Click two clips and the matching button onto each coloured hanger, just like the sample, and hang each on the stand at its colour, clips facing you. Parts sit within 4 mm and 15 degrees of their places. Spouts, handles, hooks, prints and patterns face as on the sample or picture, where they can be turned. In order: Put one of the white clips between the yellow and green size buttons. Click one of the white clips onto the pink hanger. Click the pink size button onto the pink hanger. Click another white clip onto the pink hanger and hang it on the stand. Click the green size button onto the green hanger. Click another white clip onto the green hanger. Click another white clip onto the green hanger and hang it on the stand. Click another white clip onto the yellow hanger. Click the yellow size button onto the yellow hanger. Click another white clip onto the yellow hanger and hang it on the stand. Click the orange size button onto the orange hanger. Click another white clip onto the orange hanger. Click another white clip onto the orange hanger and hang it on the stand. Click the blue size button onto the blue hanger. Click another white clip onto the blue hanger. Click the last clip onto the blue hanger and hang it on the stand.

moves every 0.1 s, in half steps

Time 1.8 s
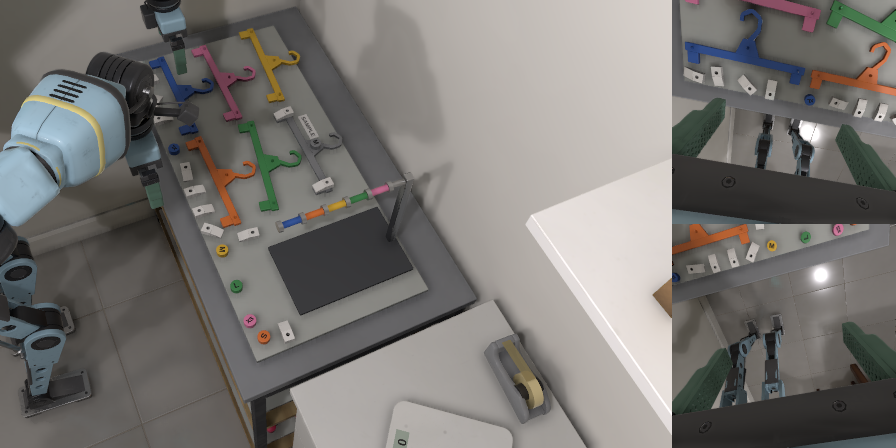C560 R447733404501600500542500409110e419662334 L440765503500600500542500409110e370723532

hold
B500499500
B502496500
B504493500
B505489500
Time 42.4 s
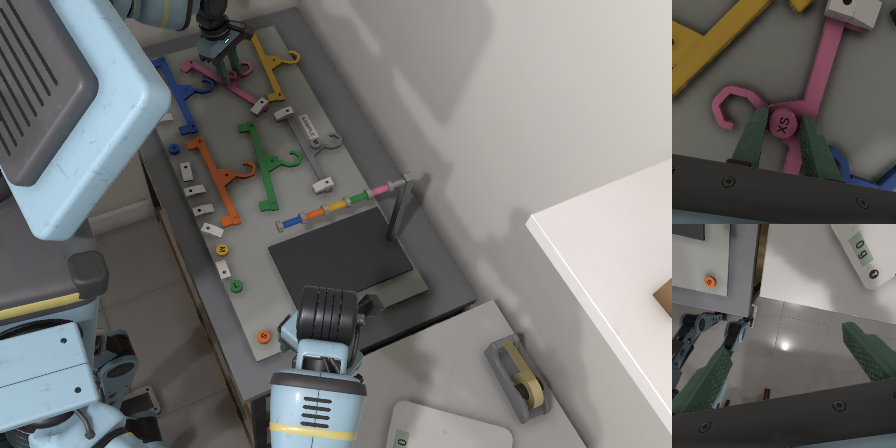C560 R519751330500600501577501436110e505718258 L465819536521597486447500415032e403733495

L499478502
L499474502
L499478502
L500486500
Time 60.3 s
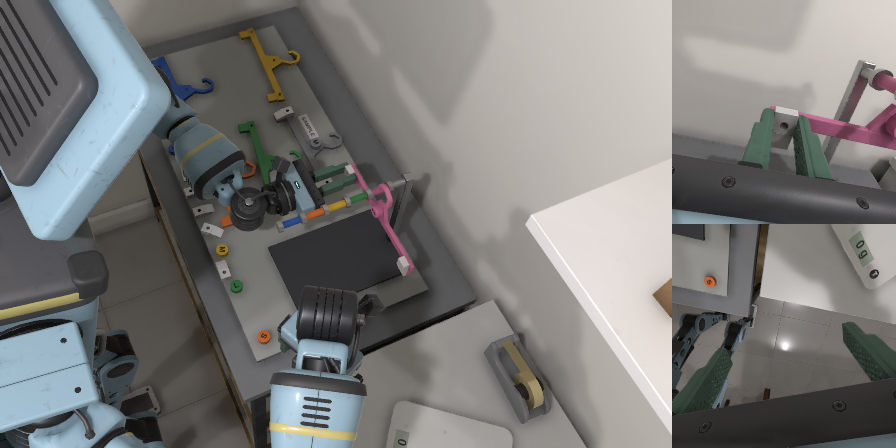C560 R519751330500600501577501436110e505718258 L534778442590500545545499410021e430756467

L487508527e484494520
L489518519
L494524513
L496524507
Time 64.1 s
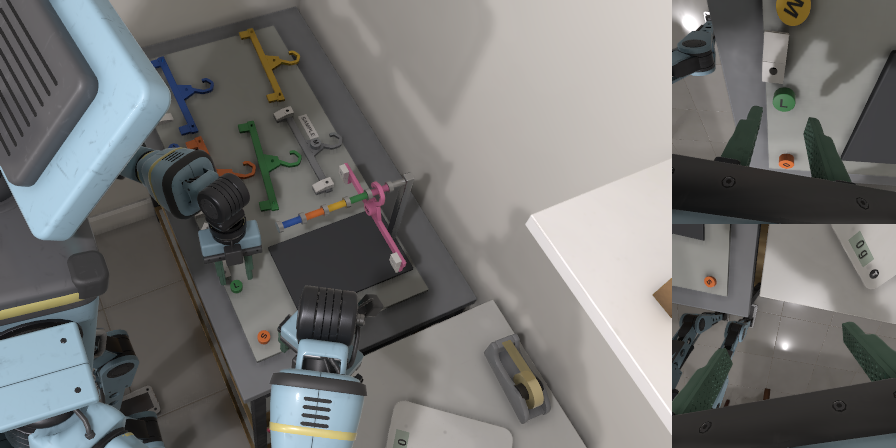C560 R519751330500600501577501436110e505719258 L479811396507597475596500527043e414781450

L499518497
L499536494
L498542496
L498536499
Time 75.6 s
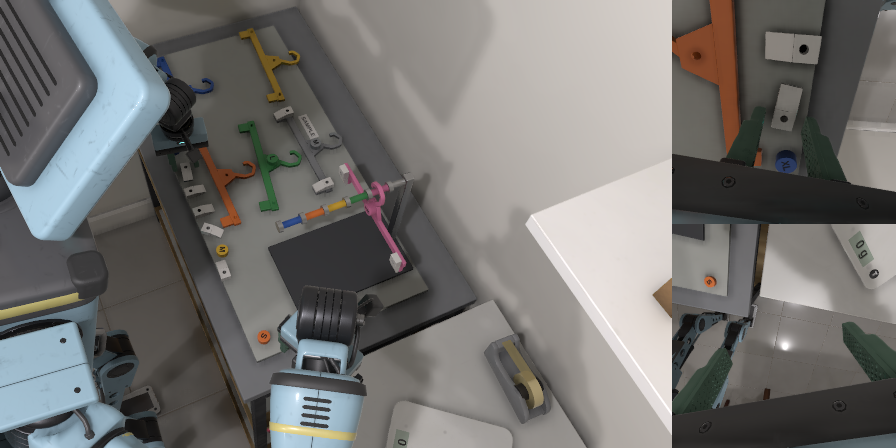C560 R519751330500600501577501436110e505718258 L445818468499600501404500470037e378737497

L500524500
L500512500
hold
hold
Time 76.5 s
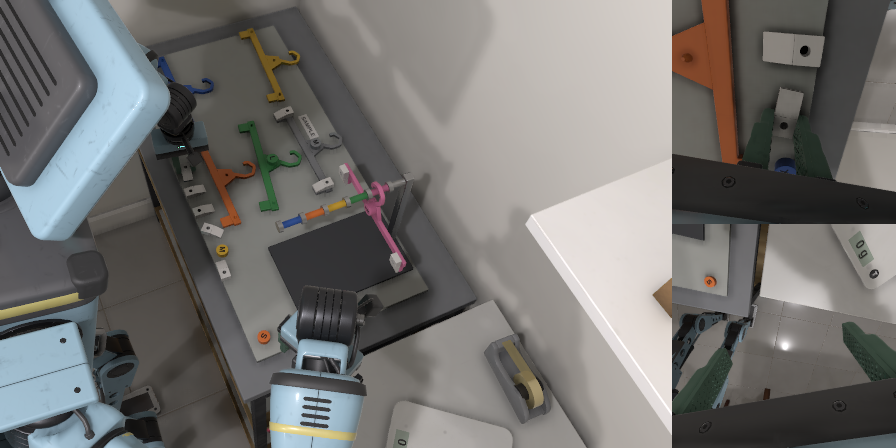C560 R519751330500600501577501436110e505718258 L445821468500600501404500470021e378739496

hold
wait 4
L500484500
L504466498500502500500
L520442492500516500500
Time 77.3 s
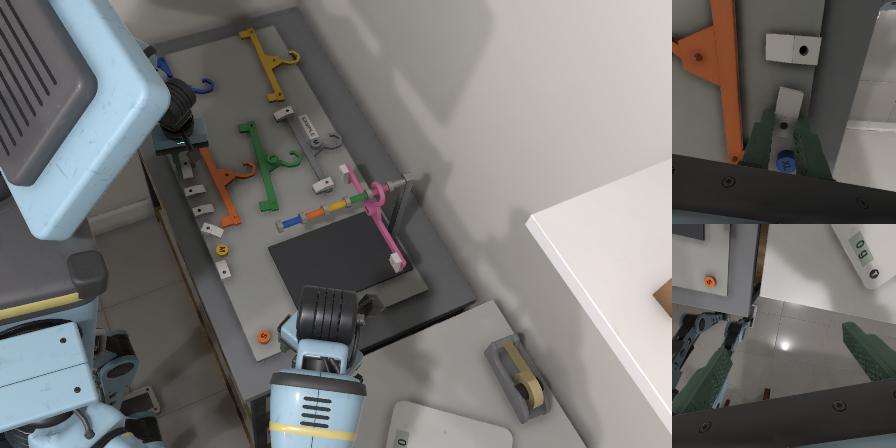C560 R519751330500600501577501436110e505718258 L445816467500600501404500472021e378737497

L542432485500536500500
L571454473499562502500e570498499
L592486463501582503500
L603502461501590503500
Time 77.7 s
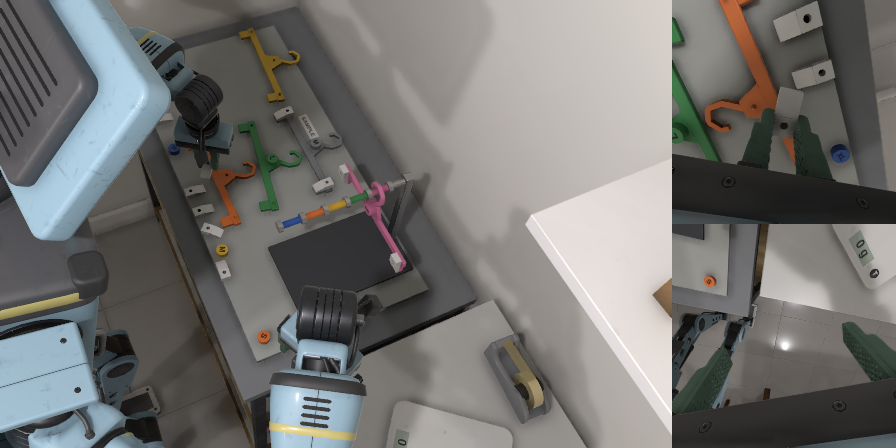C560 R519751330500600500577501436110e505719258 L461808461499600500402499522021e392737496

L603504461500592500500
L603506461500592500500
L602506460500592500500
L595504463500586500500
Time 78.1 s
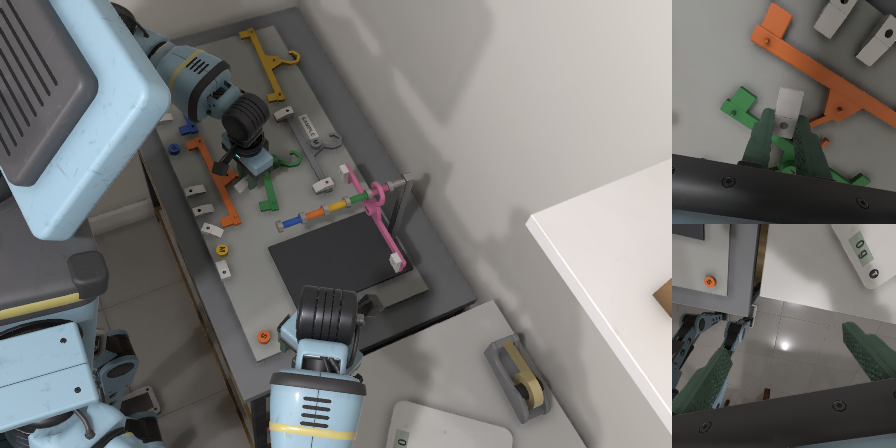C560 R519751330500600500577500436110e505719258 L484809453498600500438499579021e414740488

L586502469498576499500
L562502476498556499500
L537502484501536498500
L516502494501518498500
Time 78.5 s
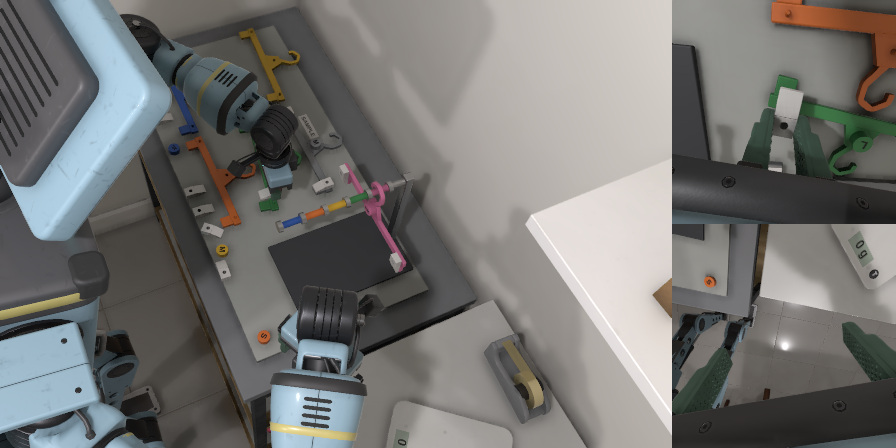C560 R519751330500600500577501436110e505719258 L495810448499600500471499596021e427740480

Le506492499
hold
hold
hold
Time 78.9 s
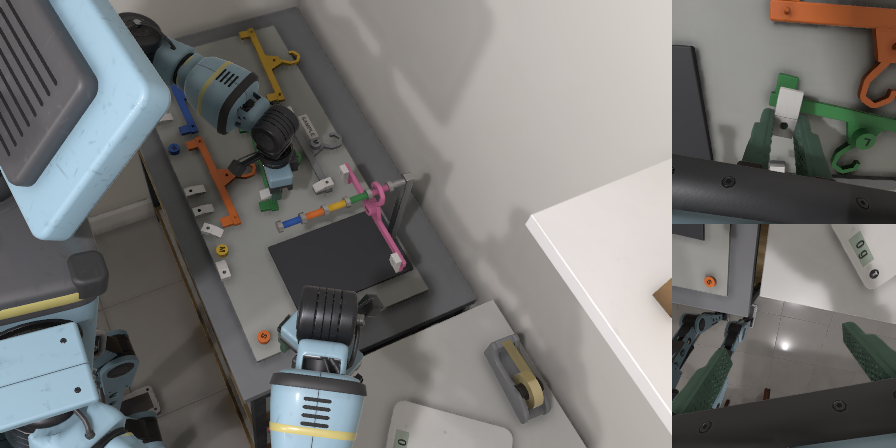C560 R519751330500600501577501436110e505718258 L496810448499600500471499596021e428739480

L500500500
L500504500
L500514500
L499524497
L498530496
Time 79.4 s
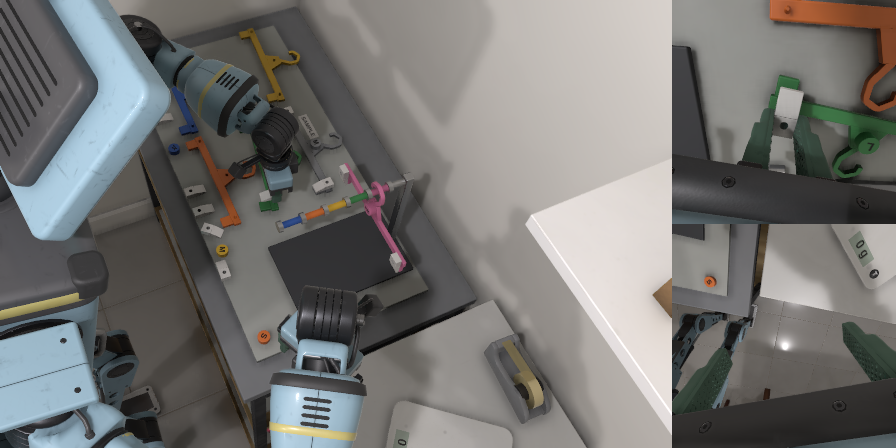C560 R519751330500600500577501436110e505719258 L495813448499600500471500596021e428740480

L498528496499500497500
L498522499
L497518501
L498518499
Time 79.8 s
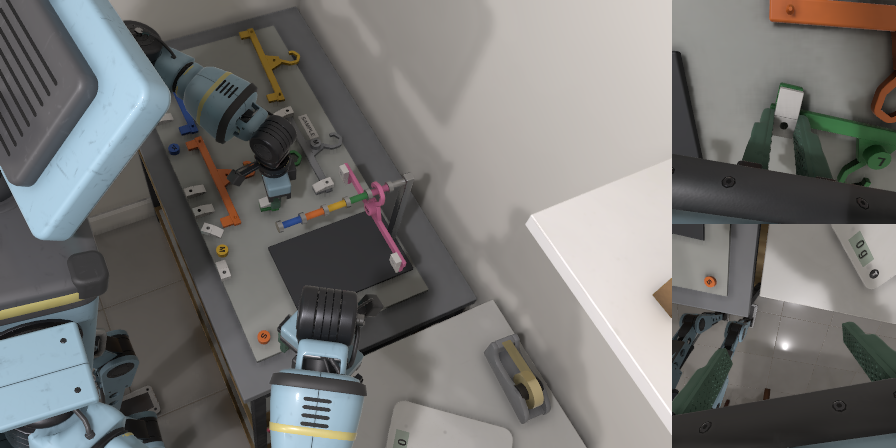C560 R519751330500600501577501436110e505718258 L495818447500600500471500596021e427743479

L500520500
L500522500
L498528499
L498530499
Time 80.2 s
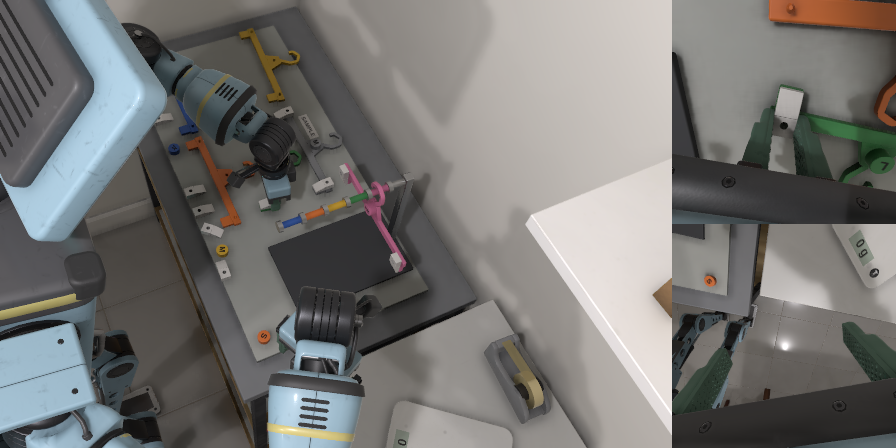C560 R519751330500600501577500436110e505718258 L495819447500600500471500596021e427744478

L498530499
hold
hold
hold
L498522499
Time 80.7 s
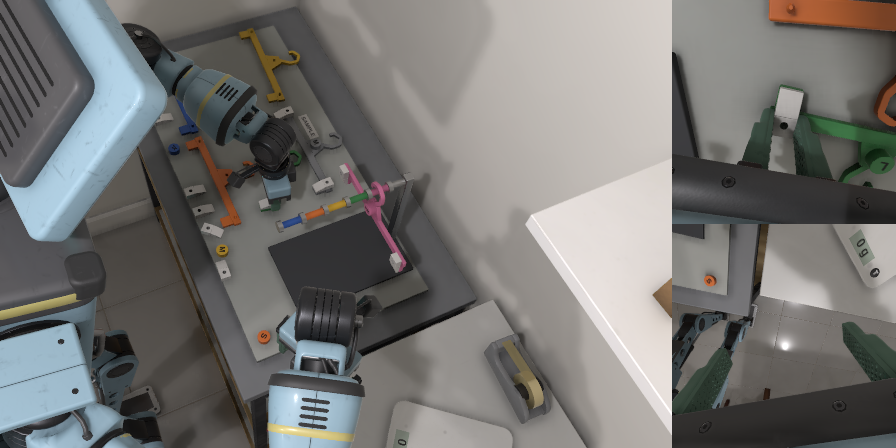C560 R519751330500600501577501436110e505719258 L495819447500600500471500596021e428744478

L498516499
L498508499
L498502499499500502511
L501500498
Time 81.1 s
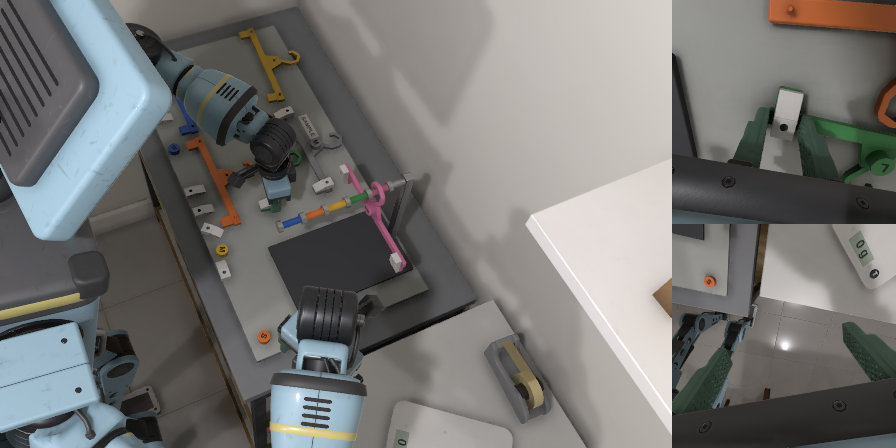C560 R519751330500600500577501436110e505719258 L495819447499600500471500596032e428744479

hold
L500498500
hold
hold
hold
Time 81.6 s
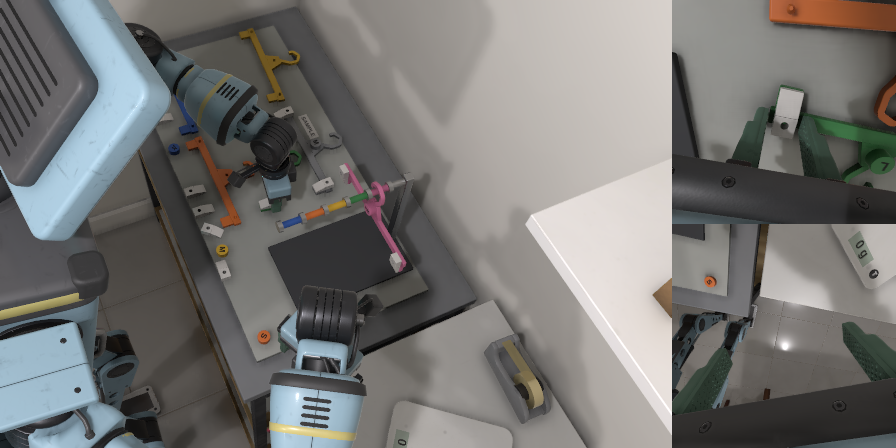C560 R519751330500600501577500436110e505718258 L495819447499600500471500596032e428744478

L500484500
L494466498500500500503
L468450493501496498500
L434452487500492500500
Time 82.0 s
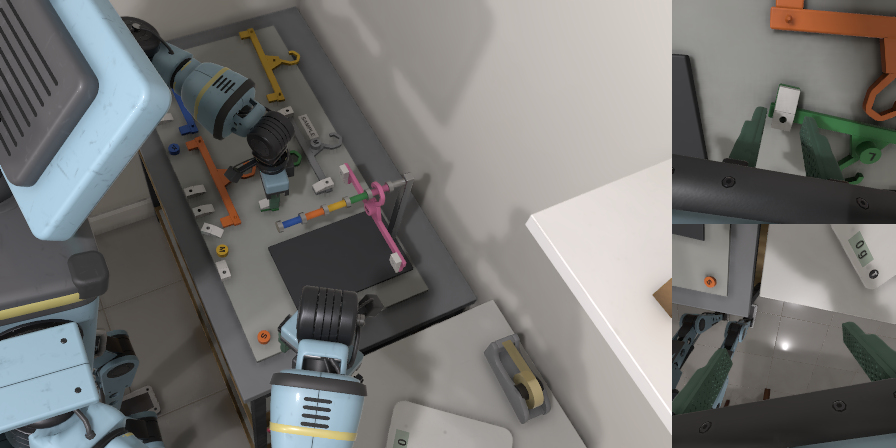C560 R519751330500600501577501436110e505718258 L492812447500600500470500595035e425741481

L401474482500488500500
L379502479500486500500e423498542
L375516478499486502500
L386514479499488502500
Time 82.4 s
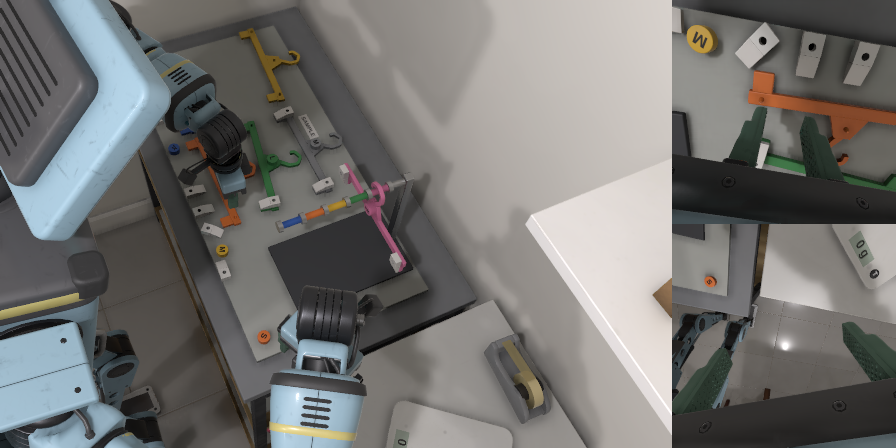C560 R519751330500600501577501436110e505719258 L469810443500600500461500592035e410740490

L416512482499492502500
L447508489500494500500
L476504496
hold
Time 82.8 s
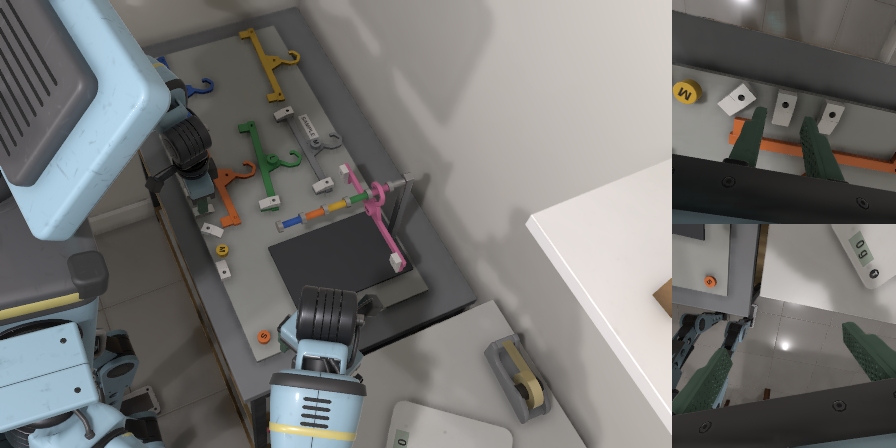C560 R519751330500600501577501436110e505719258 L456811440501600500457500590035e401741493

L500500500499500502500
hold
hold
L498510499
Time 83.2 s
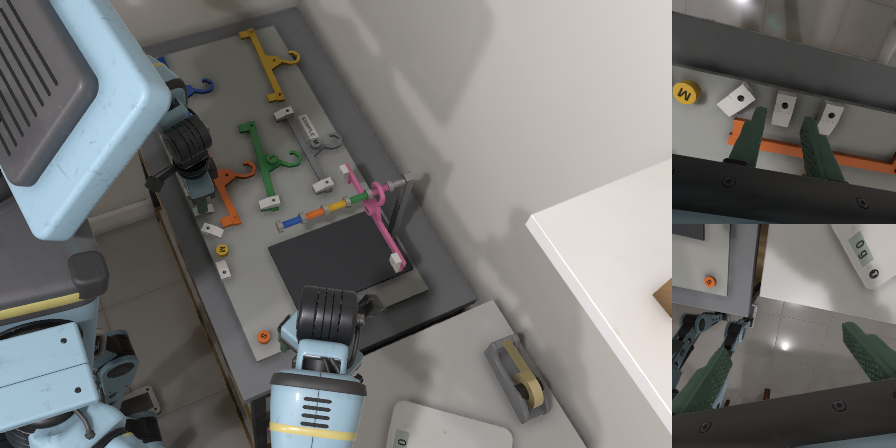C560 R519751330500600501577501436110e505719258 L456811440500600500457500590035e401741493

L498522499
L497534498500498500500
L496540499
L496534499
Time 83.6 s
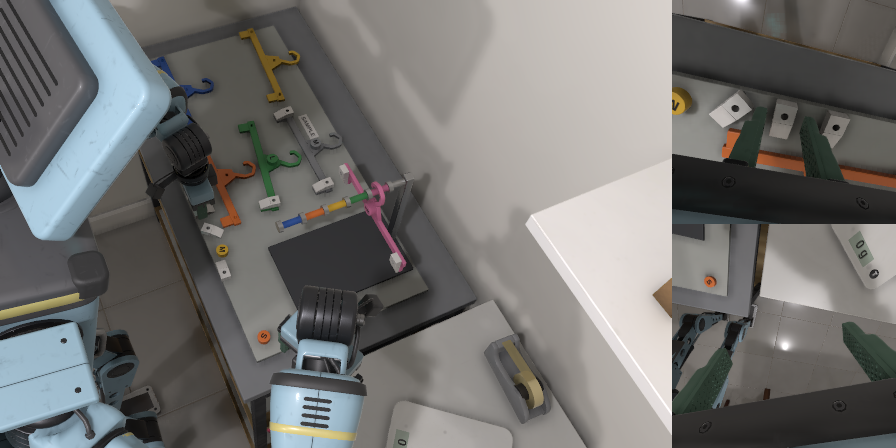C560 R519751330500600501577501436110e505719258 L455818440500600500456500590035e401744492

L500524500
hold
L500504500
hold
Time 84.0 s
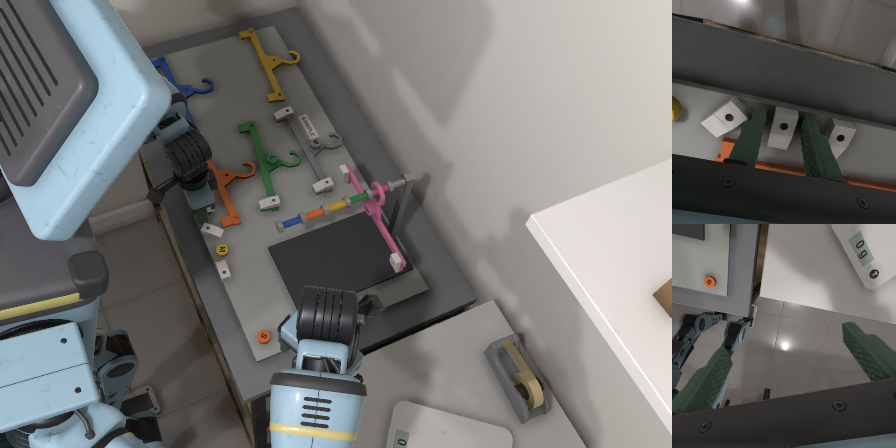C560 R519751330500600501577501436110e505719258 L455821440500600500456500590035e401745491

L500500500500500500466
hold
hold
hold
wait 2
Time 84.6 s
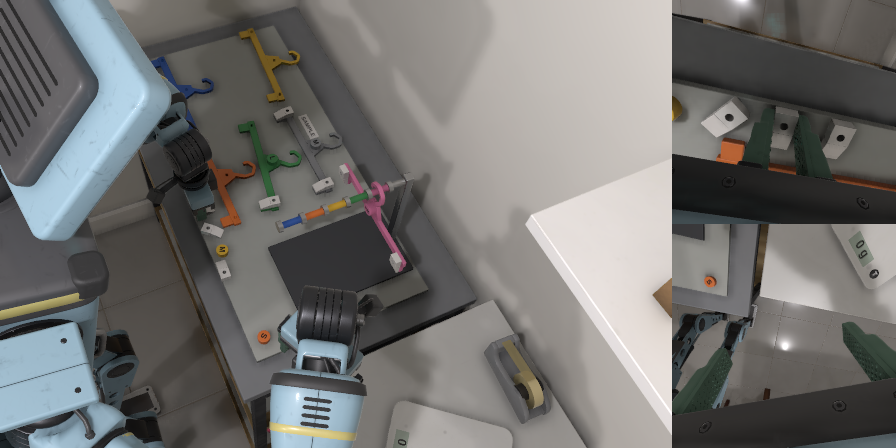C560 R519751330500600501577501436110e505719258 L455821440500600500456500590021e401745491

L500486500
L502468501500496500500
L505444513500480500500
L510430528500462500500
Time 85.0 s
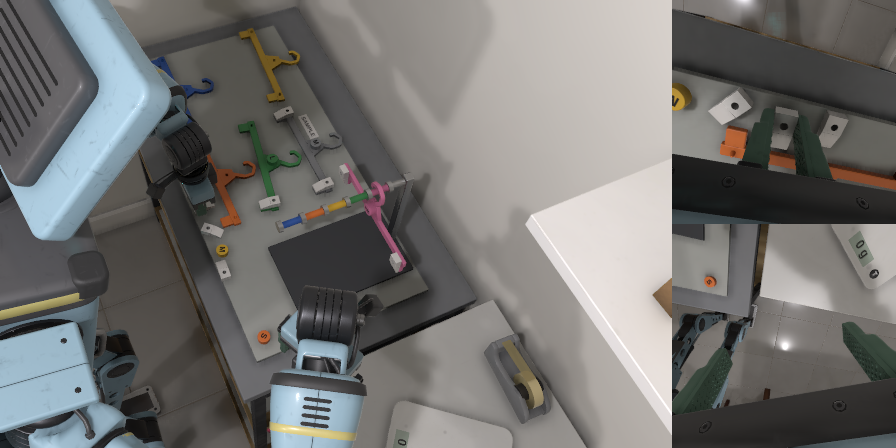C560 R519751330500600501577501436110e505719258 L456814441500600500450500587021e400743492

L518452546499438502500
L523484559499418502500
L526500566500410500500e487494505
L526502566500408500500e489494505
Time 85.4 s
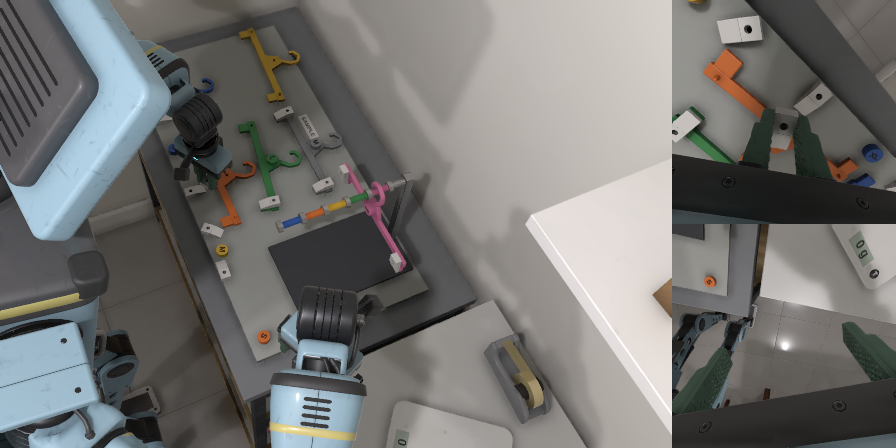C560 R519751330500600501577501436110e505719258 L460808452500600500412500548021e397739494

L526502566500408500500e493498503
L526502566500408500500e494500501
L526502566500408500500
L526502566502410501500
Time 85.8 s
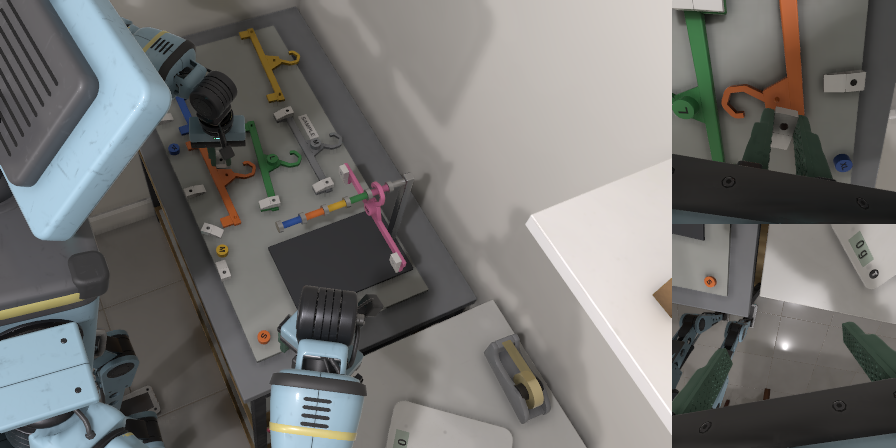C560 R519751330500600501577501436110e505719258 L465808465499600500401499489021e396739495

L524504564502410501500
L526502566501408498500
L526502566501408498500
L526502566500408500500
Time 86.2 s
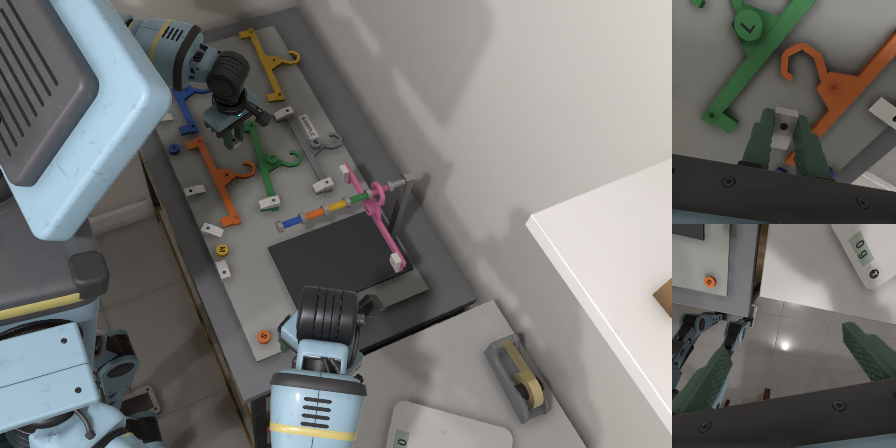C560 R519751330500600501577501436110e505719258 L472809481499600500437499423021e397741494

L526502566500408500500e519500496
L524502564503410499500e522498496
L523502559503416499500
L522500553501424498500
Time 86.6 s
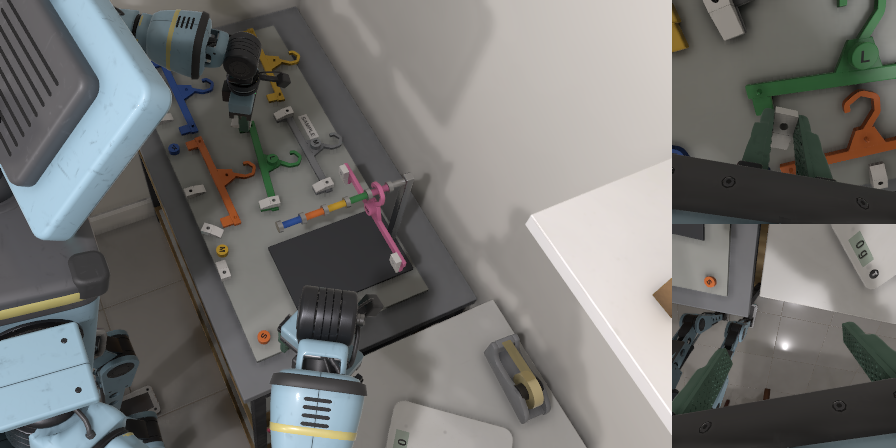C560 R519751330500600501577500436110e505719258 L477809494498600500498500400021e402741493

L515502539500444500500
L510500524500466500500
L505500511503484499500
hold
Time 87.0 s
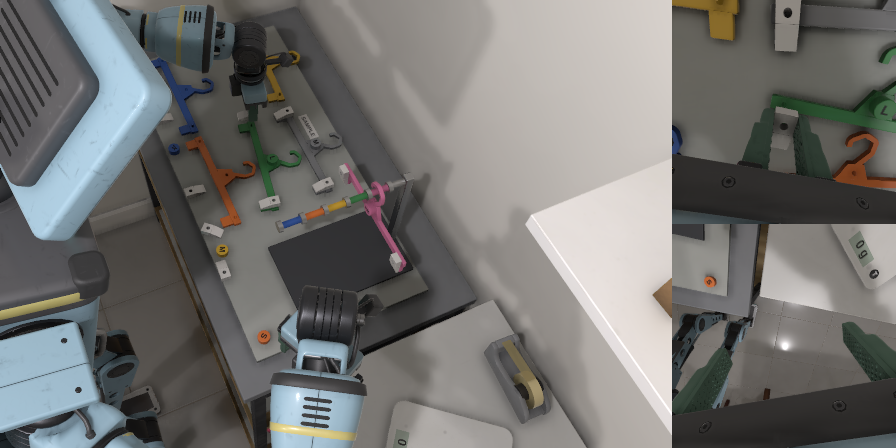C560 R519751330500600500577501436110e505719258 L480809501498600500528501404021e405742491

L500500500500500500500
hold
hold
L498510499
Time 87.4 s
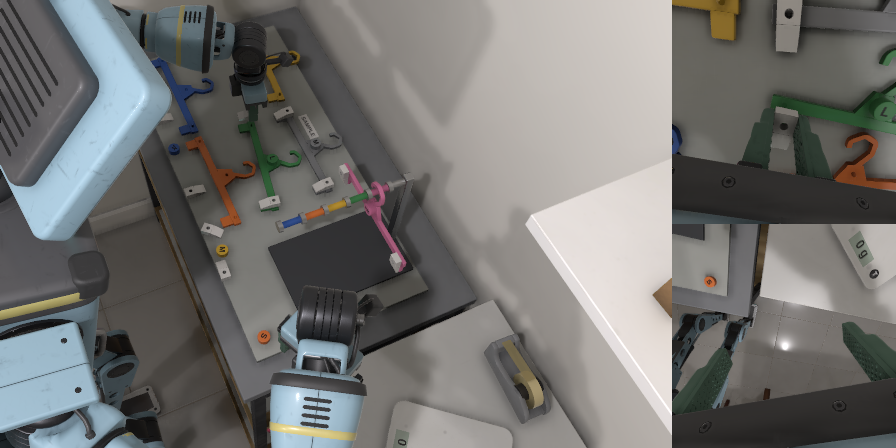C560 R519751330500600501577501436110e505719258 L480809501498600500528501404021e405742491

L498522499
L498530499
L500530500501498498500
L500526500
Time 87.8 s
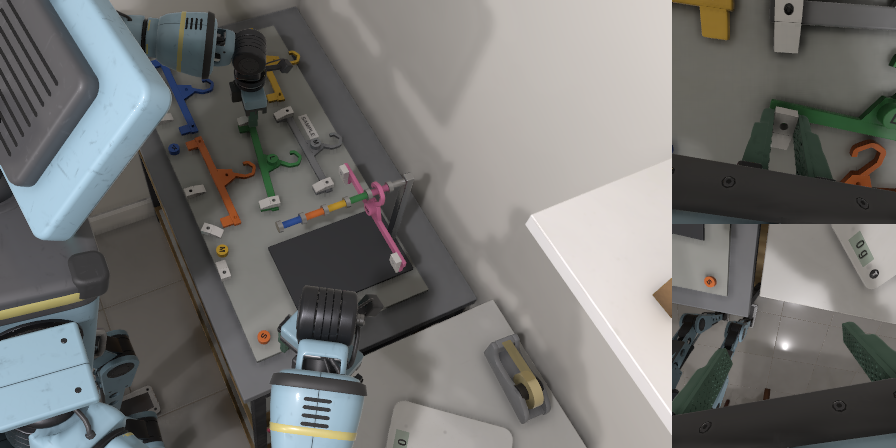C560 R519751330500600500577501436110e505719258 L479815500499600500529501404021e405744490

L502520501
L502518501
L500520500
L500520500
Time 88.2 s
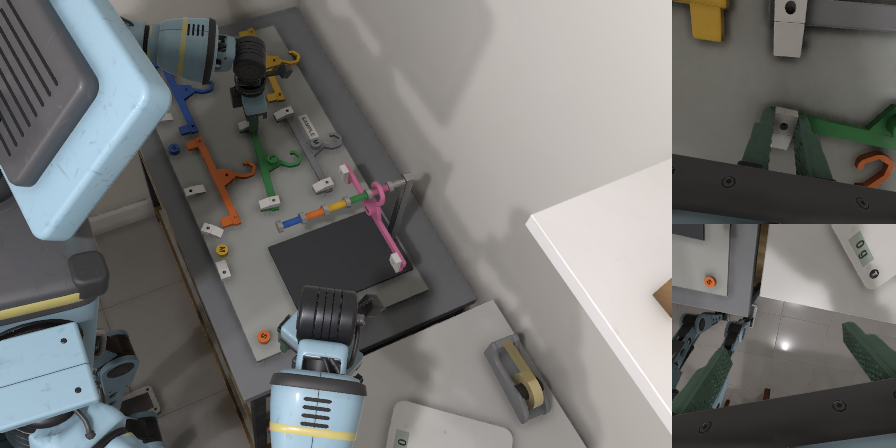C560 R519751330500600501577501436110e505719258 L480819501499600501529501404021e406746489

L500526500
L500528500
L500530500
hold
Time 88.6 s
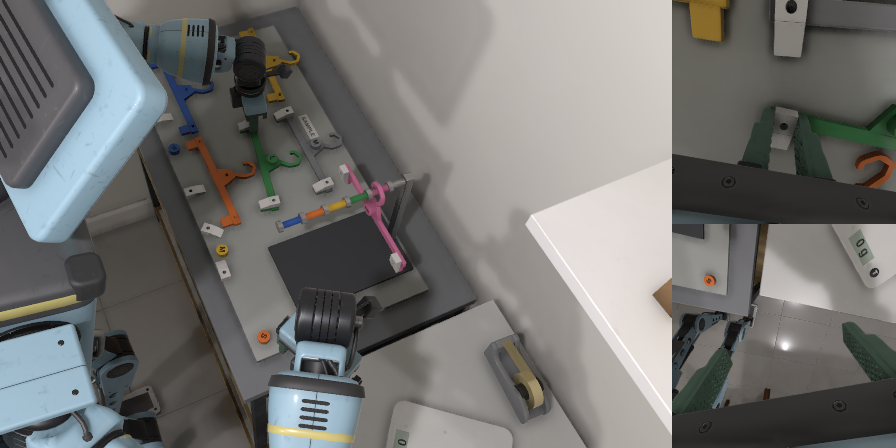C560 R519751330500600501577501436110e505719258 L479819501499600501529501404021e407746489

hold
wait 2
L500518500
L501504498
L501476498
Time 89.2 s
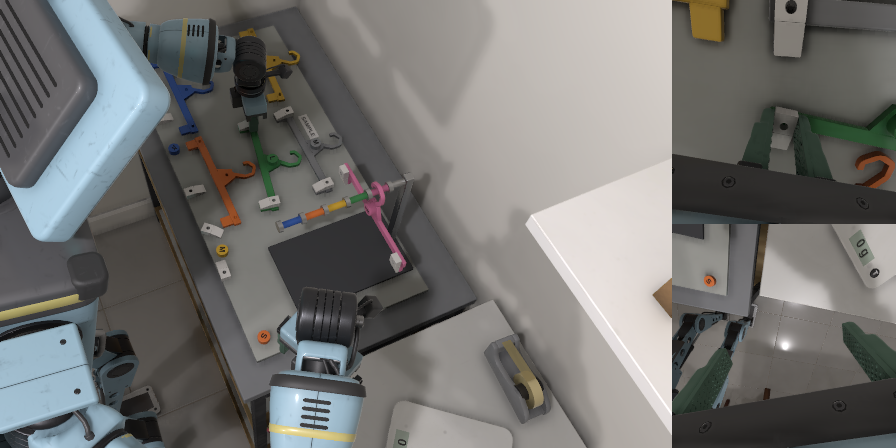C560 R519752330500600500577501436110e505719258 L480819501499600501529501404021e406746489

L504448493501500496500e486474514
L518438469510498478500
L532448442517494461500
L540460423521494451500
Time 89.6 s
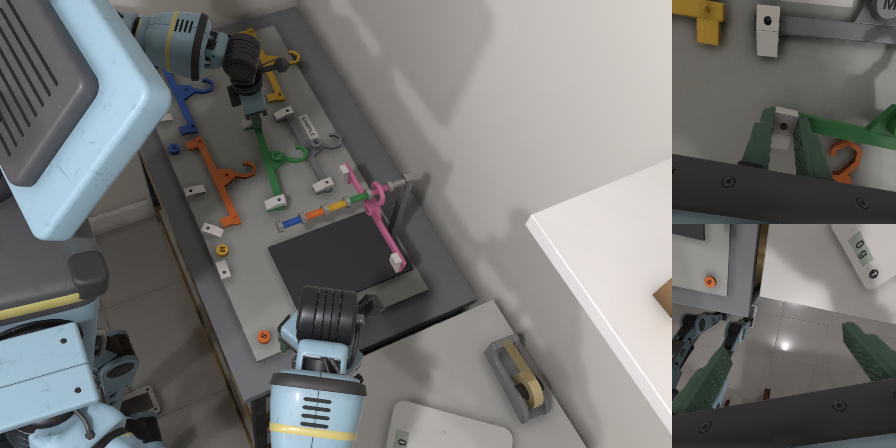C560 R519751330500600501577501436110e505719258 L483808494514599508531504405021e400743493

L549460417525492442500
L551464406525492437500e478518497
L549462405522494438500
L548462407521496440500
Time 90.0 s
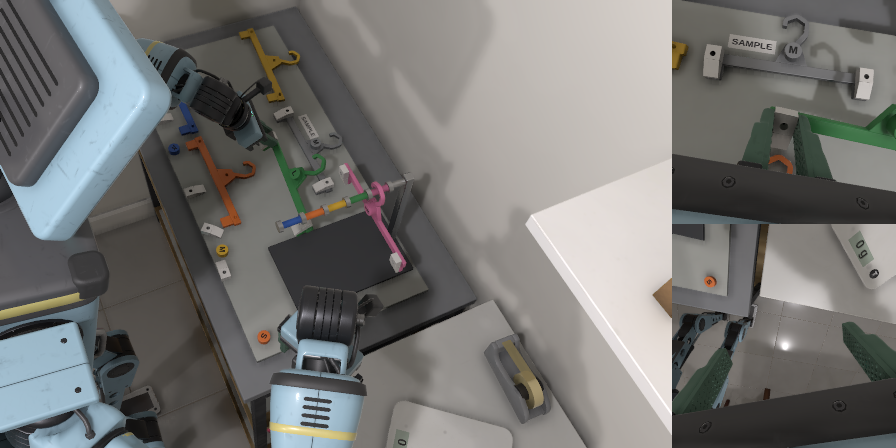C560 R519751330500600501577501436110e505719258 L494800475553580527539506408021e395747492

L549464405521496440500
L552462398521496440500
L556464391518496445500e550574433
L560474386513498458500e567562425
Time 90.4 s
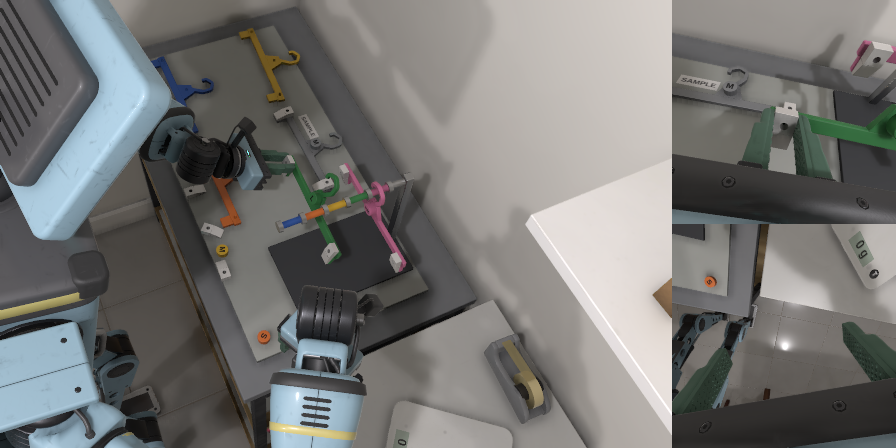C560 R519751331500600500577500436110e505719258 L503793456577551538543502410021e401763480

L566482388511500473500e577550417
L571488391507500483500e582538413
L568476420511500476500e567522429
L559452470518500462500e540506462
